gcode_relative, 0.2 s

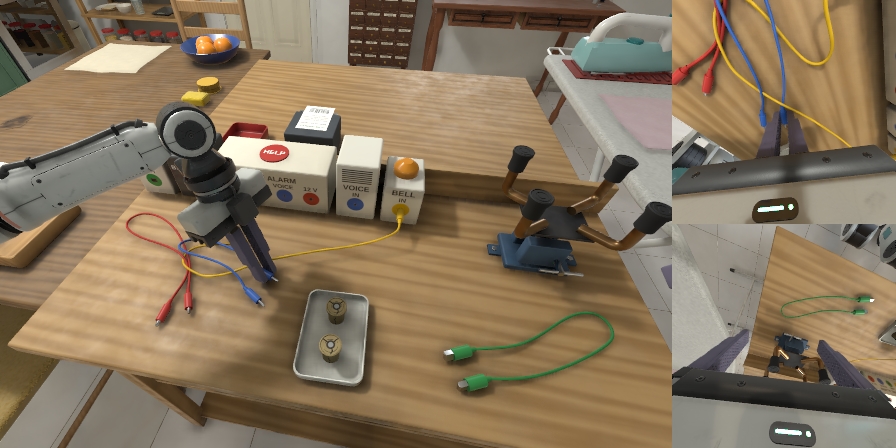R 407 -368 209, 34 7 -94, -21 98 0, 128. L 441 193 25, -11 -27 -96, 92 -38 0, 12. Base. Head 10 47. Camera 149 14 486, 67 12 -73, 18 -98 0

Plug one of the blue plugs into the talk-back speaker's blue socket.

T2 G91 G1 X1.1 Y-3.8 Z29.6 A0.2 B0.1 C11.4 S6.1
